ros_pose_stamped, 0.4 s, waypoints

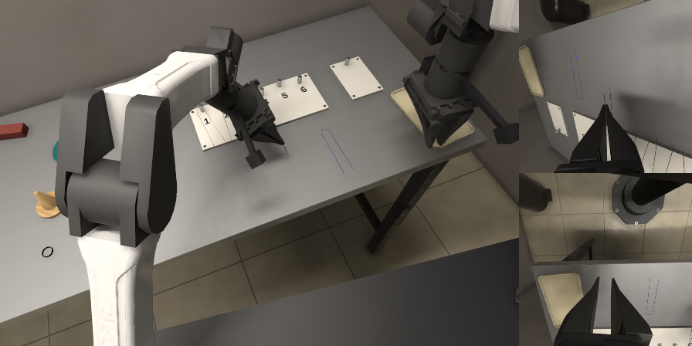R 341 -249 109, -2 -1 -100, -1 100 -1, 18. L 451 5 57, 7 -55 -83, -13 82 -55, 1. Camera 57 104 627, 50 -7 -86, -23 -97 -6
right_pose: {position: {x: 0.3409, y: -0.2489, z: 0.1086}, orientation: {x: 0.004, y: -1.000, z: 0.004, w: 0.010}}
right_gripper: {position: 0.0180}
left_pose: {position: {x: 0.4506, y: 0.0049, z: 0.0573}, orientation: {x: -0.070, y: 0.955, z: -0.288, w: 0.014}}
left_gripper: {position: 0.0010}

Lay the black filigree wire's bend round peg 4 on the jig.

right_pose: {position: {x: 0.3411, y: -0.2487, z: 0.1086}, orientation: {x: 0.004, y: -1.000, z: 0.003, w: 0.010}}
left_pose: {position: {x: 0.5020, y: 0.0096, z: 0.0549}, orientation: {x: -0.052, y: 0.917, z: -0.395, w: 0.025}}
left_gripper: {position: 0.0003}
